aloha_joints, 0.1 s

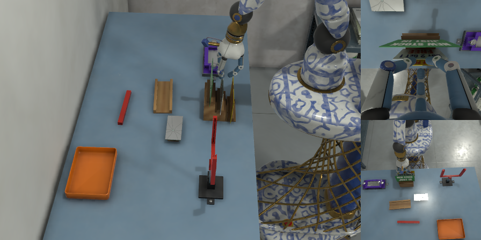R joints -13 13 -22 140 17 21 97, 386 -39 184, 14 0 -99, -50 -87 -7, 24, tips 0 -20 147, 17 10 147, -17 10 147. Torso joints 579. Base. Camera 469 1304 1296, 4 -70 -71, -100 -6 0
[-0.231, 0.228, -0.386, 2.436, 0.289, 0.364, 1.691, 0.17, 0.000, -0.020, 0.147, 0.017, 0.010, 0.147, -0.017, 0.010, 0.147, 0.579, 0.000, 0.000, 0.000]

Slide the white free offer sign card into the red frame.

[-0.094, 0.322, -0.242, 2.436, 0.365, 0.260, 1.619, 0.17, 0.000, -0.020, 0.147, 0.017, 0.010, 0.147, -0.017, 0.010, 0.147, 0.579, 0.000, 0.000, 0.000]
